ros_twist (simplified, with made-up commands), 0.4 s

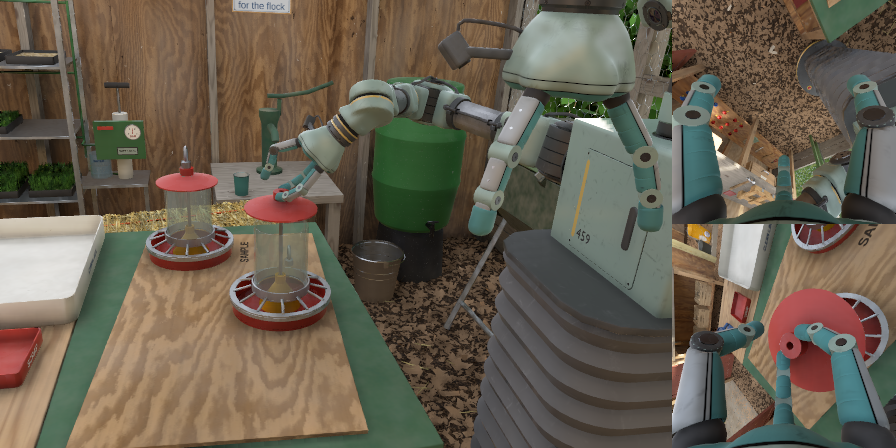R 554 -356 274, 70 -12 -71, -70 12 -71, 38, tips 0 -34 146, 20 11 148, -21 11 148. L 370 261 468, 0 0 -100, 0 -100 0, 142, tips 0 82 147, 71 -41 147, -71 -41 147. Base. Camera 617 672 616, -16 -91 -37, -99 15 5

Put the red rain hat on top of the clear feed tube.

right_twist: {linear: {x: -0.002, y: -0.001, z: -0.025}, angular: {x: 0.00, y: 0.00, z: 0.00}}
right_gripper: {position: 0.022}
right_thumb: {thumb_x: 0.000, thumb_y: 0.000, thumb_z: 0.000}
right_index: {index_x: 0.000, index_y: 0.000, index_z: 0.000}
right_middle: {middle_x: 0.000, middle_y: 0.000, middle_z: 0.000}
left_twist: {linear: {x: 0.000, y: 0.000, z: 0.000}, angular: {x: 0.00, y: 0.00, z: 0.00}}
left_gripper: {position: 0.142}
left_thumb: {thumb_x: 0.000, thumb_y: 0.000, thumb_z: 0.000}
left_index: {index_x: 0.000, index_y: 0.000, index_z: 0.000}
left_middle: {middle_x: 0.000, middle_y: 0.000, middle_z: 0.000}
cmd_vel: {linear: {x: 0.000, y: 0.000}, angular: {z: 0.000}}
